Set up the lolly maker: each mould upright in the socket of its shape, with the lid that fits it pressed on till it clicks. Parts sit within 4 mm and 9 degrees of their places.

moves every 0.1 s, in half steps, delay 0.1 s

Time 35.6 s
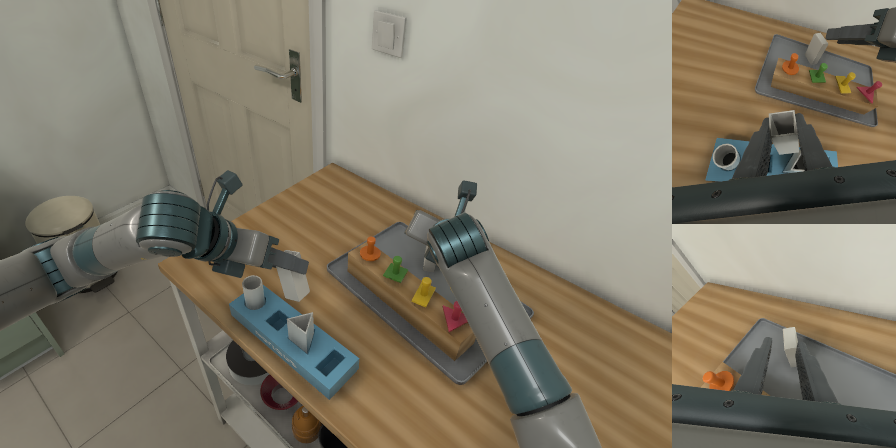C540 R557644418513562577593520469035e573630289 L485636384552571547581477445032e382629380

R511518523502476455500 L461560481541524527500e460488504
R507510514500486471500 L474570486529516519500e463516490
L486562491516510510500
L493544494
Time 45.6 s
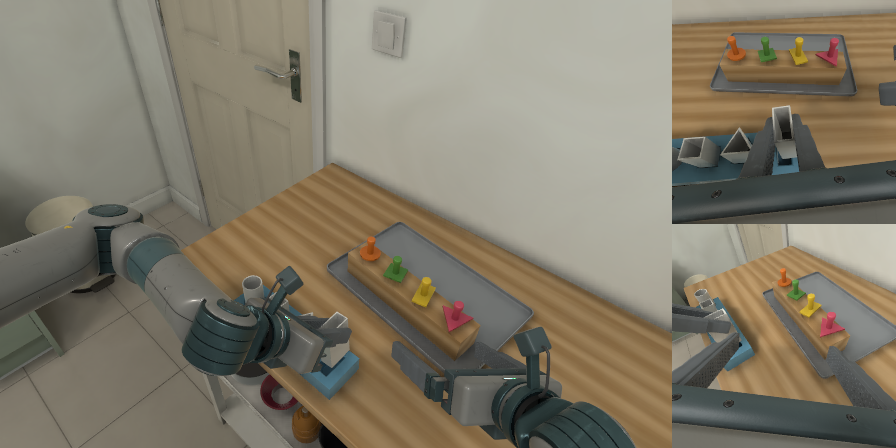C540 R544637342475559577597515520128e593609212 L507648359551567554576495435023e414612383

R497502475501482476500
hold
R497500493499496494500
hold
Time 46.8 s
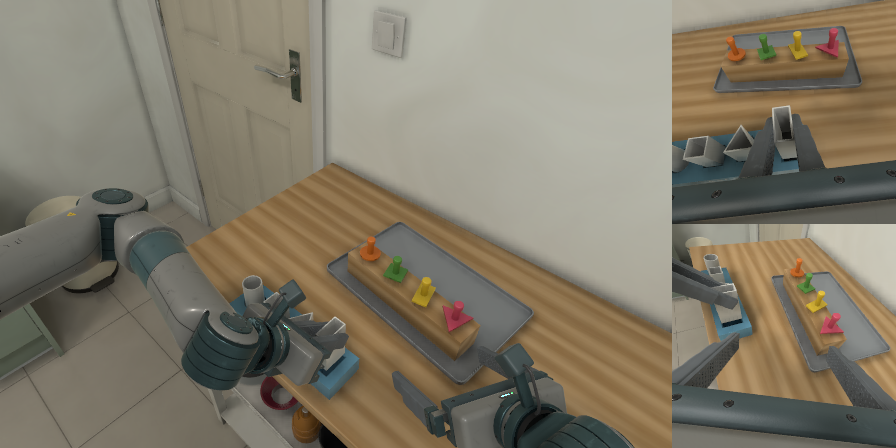C540 R544638338476562575595500530128e594604210 L506649359549567555575499434023e415609383

hold
L498506500e502494500
L498514500e504488501
L498524502e503478505
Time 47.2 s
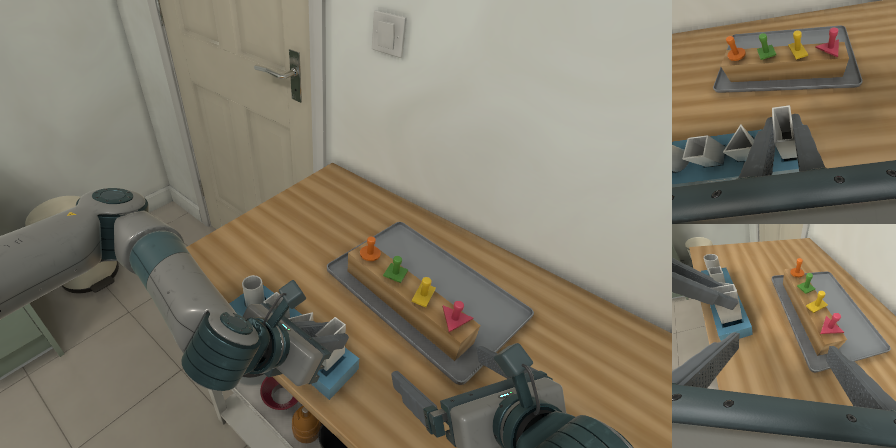C540 R544638338476562575595500530128e594605210 L506650359549567556575499434023e415609383

L498532502e507468506
L496538501e509468504
L496540499e508480502
L496536499e505498497
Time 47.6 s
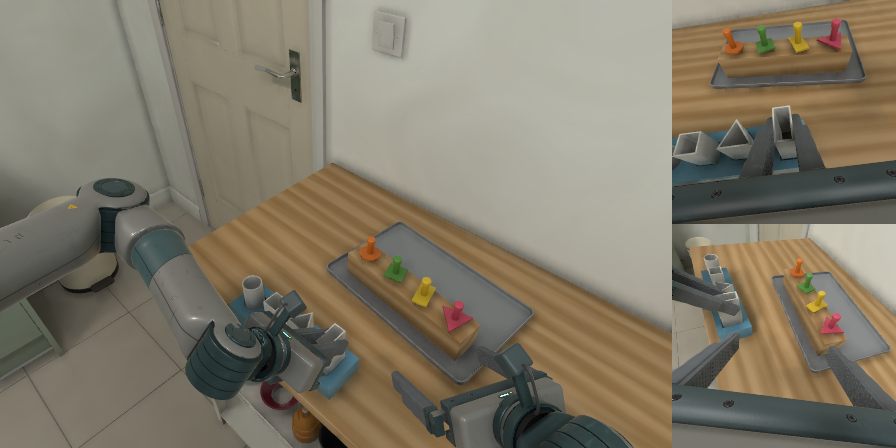C540 R544638338476562575595500530128e594605210 L506655360549567556575500434023e416604384

L497530497500500502517e503510497
L498518500
L498510498
hold
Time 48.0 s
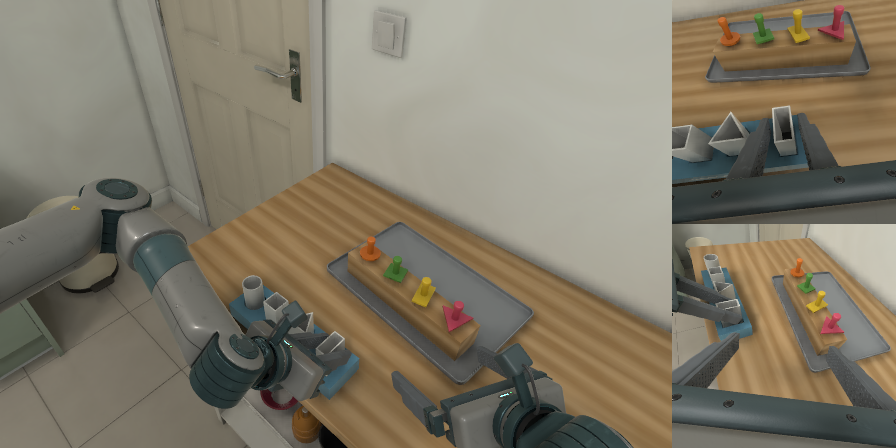C540 R544638338476562575595500530128e594605210 L506659360549567556575500434040e416606384

hold
hold
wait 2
L493488496
L490474492
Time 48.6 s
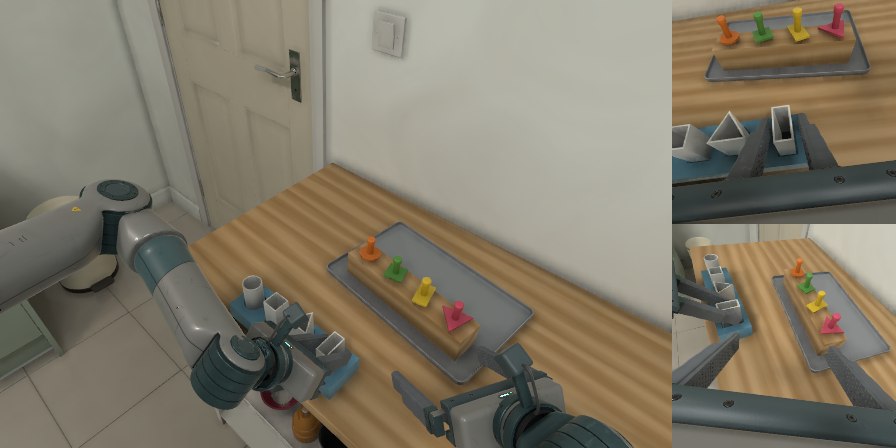C540 R544638338476562575595500530128e594605210 L506659359549567556575500434040e416606384

L488446487500504498500
L494420490500510498500
L518402510500520498500e479422522
L546400535502528498500e465410527
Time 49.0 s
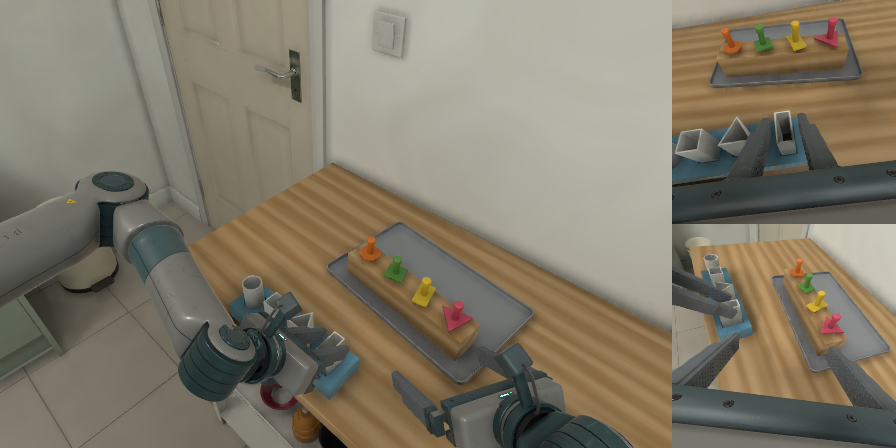C540 R544638338476562575595500531128e594605210 L505649358552567553572500431040e415600386

L575412561503536497500e453412527
L595428578503540497503e452426522
L607446591501542496500e460440516
L614460595501544494500e471458510
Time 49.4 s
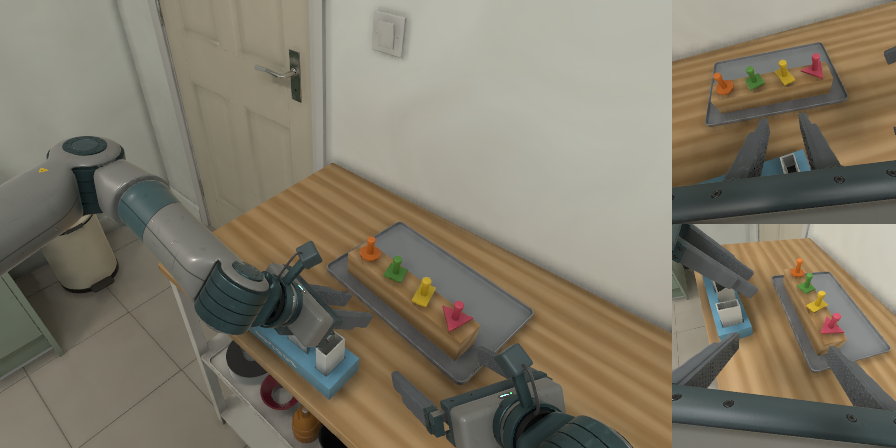C540 R544638338476562575595500530128e594605210 L519638369562566543557500418043e409587389

L618480596501544494500e491472504
L616498589501544494503e511486498
L600512575501538494500e524494495
L580520556503532495500
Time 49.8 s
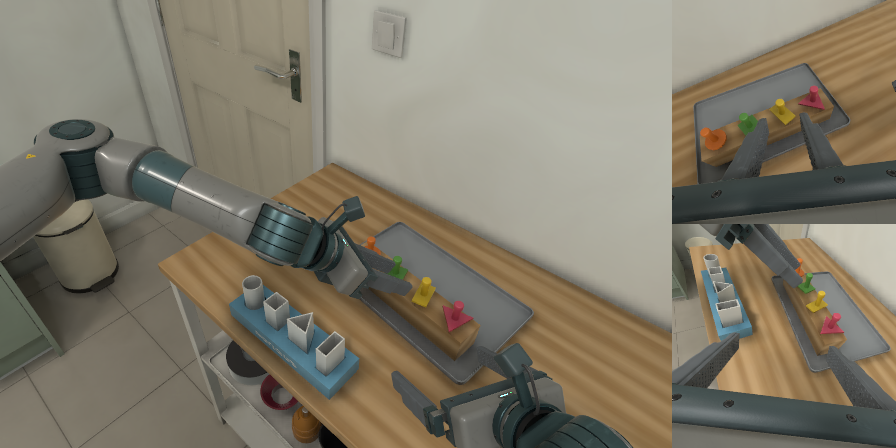C540 R544638338476562575595500530128e594605210 L537637383571565528536500407046e409582389

L551518536
L529514519501512496500
hold
hold
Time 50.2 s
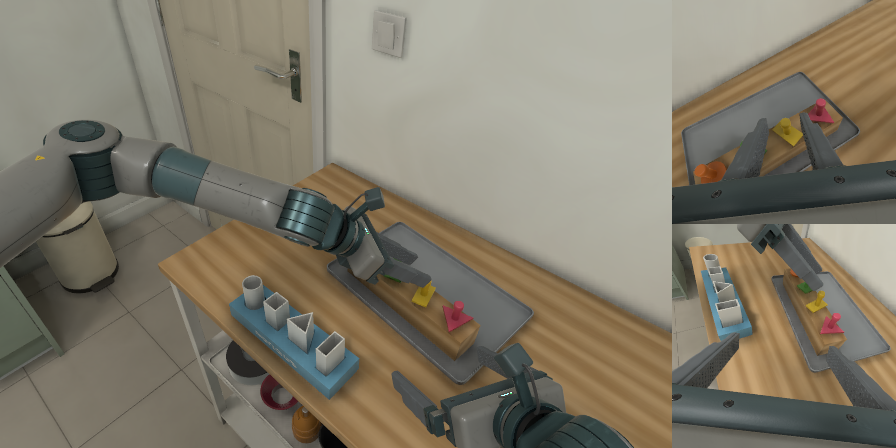C540 R544638338476562575595500530128e595605211 L544639388574564521528500404046e411583389

hold
hold
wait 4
L496498499
hold
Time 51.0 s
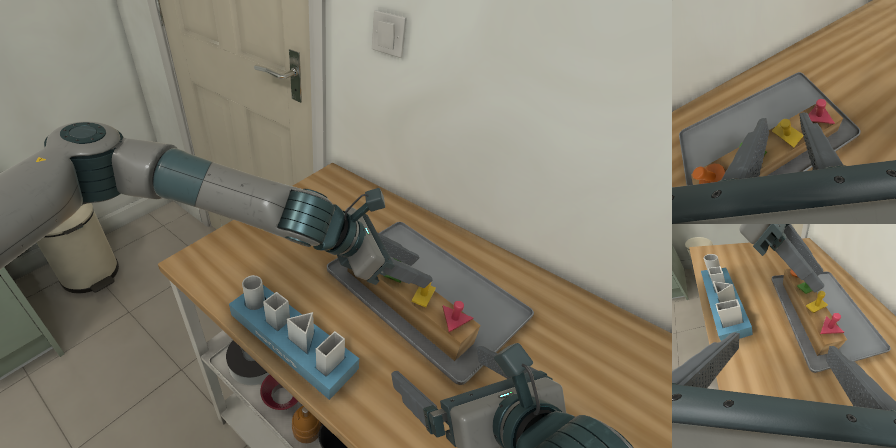C540 R544638338476562575595500530128e595605210 L544640388574563521528500404046e411584389

hold
L504512501
L514526503
L525544506502502500500
L533554509e536536485
L531556507e538538484
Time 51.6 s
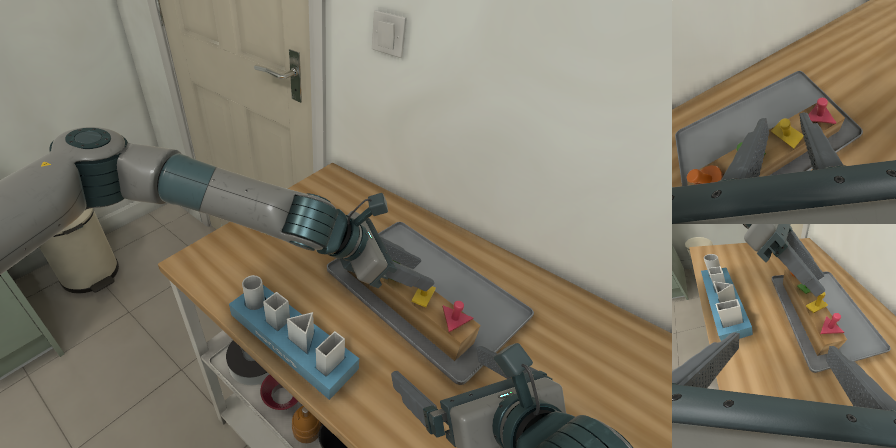C540 R544638338476562575595500530128e594605210 L547644388574563521527500404046e415588388

L527548506e534532485
L516532503e525524489
Le516514493
L502504500
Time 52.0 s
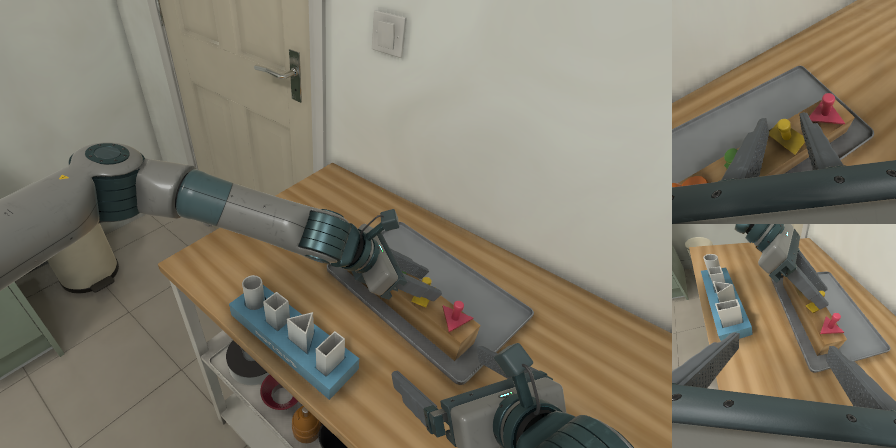C540 R544638338476562575595500530128e594604210 L552652389574563521527500404046e419592386

L498500500500500498460
L498498500500500500460
L498498500500500500471
hold
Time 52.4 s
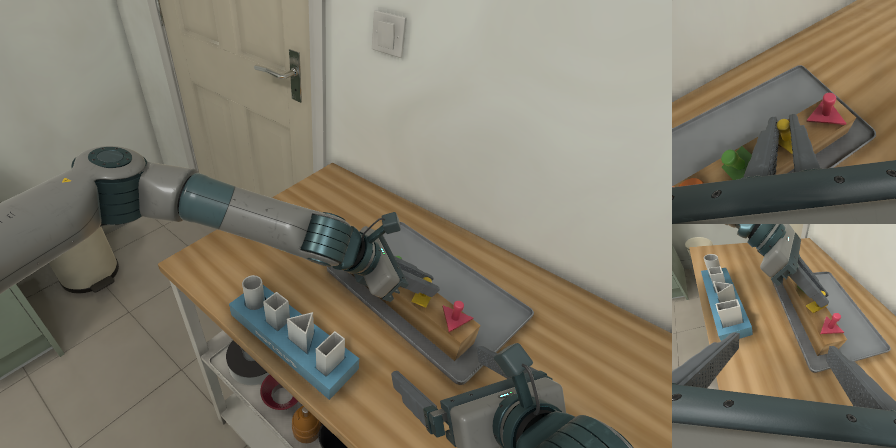C540 R544638338476562575595500531128e594604210 L552652390575563521527500404016e419592386

hold
hold
L497488497
L497474497
L496444499e501460504
